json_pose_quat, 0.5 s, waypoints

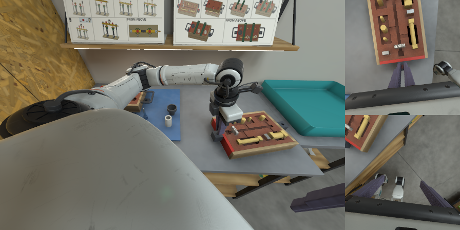R 346 -138 167, 0 0 -100, 0 -100 0, 128. L 460 176 74, 18 -9 -98, -47 -88 0, 11. Base. Head 52 46. Camera 119 64 466, 43 55 -71, 79 -61 0
{"right": {"position": [0.346, -0.138, 0.167], "rotation": [0.001, -1.000, 0.000, 0.000], "gripper": 0.128}, "left": {"position": [0.460, 0.176, 0.074], "rotation": [0.024, 0.965, -0.240, 0.101], "gripper": 0.011}, "base": [0.000, 0.000, 0.000], "head": [0.914, 0.795]}

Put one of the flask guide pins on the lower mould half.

{"right": {"position": [0.346, -0.138, 0.166]}, "left": {"position": [0.460, 0.176, 0.063], "rotation": [0.024, 0.965, -0.240, 0.102], "gripper": 0.000}}
